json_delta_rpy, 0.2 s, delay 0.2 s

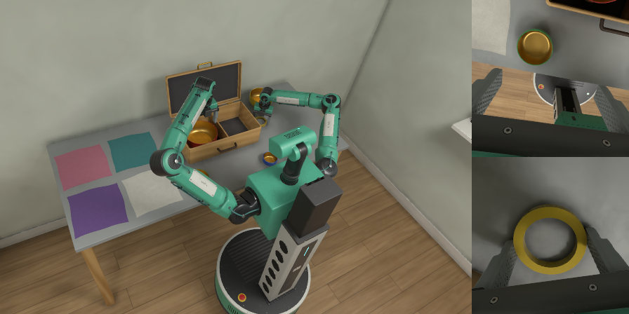R 658 -293 814, 1 1 -100, -70 -71 -1, 81. L 447 226 1175, 0 0 -100, 0 -100 0, 110. Base. Camera -589 790 2293, 53 -40 -75, -50 -86 11

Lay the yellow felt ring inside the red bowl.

{"right": {"position": {"x": -0.6, "y": -0.3, "z": 20.4}, "rotation": {"roll": 0.0, "pitch": 0.1, "yaw": 0.0}, "grip": 0.70}}
